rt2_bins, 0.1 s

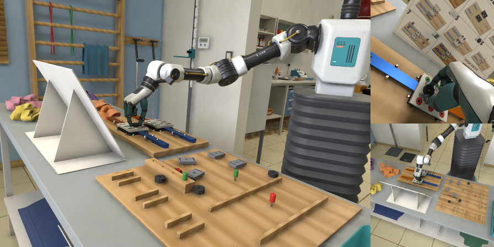R 455 -706 59, 0 0 -100, 87 -50 0, 10, tips 16 30 125, 15 65 126, 6 45 69, -10 42 62, -22 40 56. Base. Camera 1320 -193 315, -91 -33 -24, -36 93 7

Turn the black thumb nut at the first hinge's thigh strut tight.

0 128 128 128 128 128 128 215 128 126 128 127 130 128 128 128 128 128 128 128 128 128 128 128 128 128
